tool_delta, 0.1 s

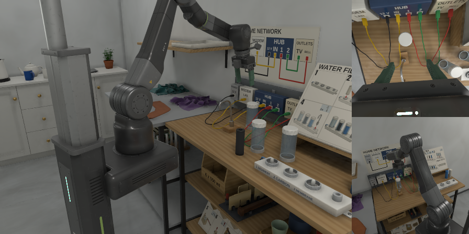R 317 286 1311, 16 98 9, 47 0 -88, 80. Base. Camera 1344, -1 33 94, 100 3 0

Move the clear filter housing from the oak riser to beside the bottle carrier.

R477507463500508500500 B500500500
